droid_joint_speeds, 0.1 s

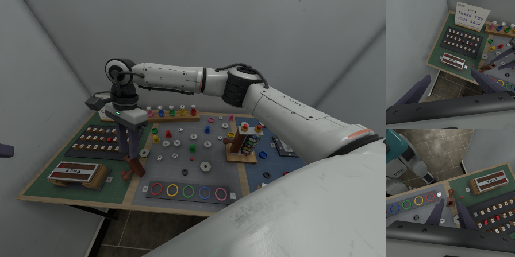R joints 84 9 -81 73 -79 85 -61, 455 68 974, -21 31 -93, 83 56 0, 40. L joints 146 71 -120 121 -79 87 47, 428 320 1138, 37 0 -93, 0 -100 0, 128. Torso joints 393. Base. Head -25 48. Camera 141 -33 1360, 61 -28 -74, -42 -91 0

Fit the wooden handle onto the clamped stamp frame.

[-0.15, -0.04, -0.09, -0.06, -0.11, -0.14, -0.08, 0.69, 0.00, 0.01, 0.00, 0.01, 0.00, 0.00, 0.00, 0.00, 0.001, 0.000, 0.000, 0.00, 0.00, 0.00]
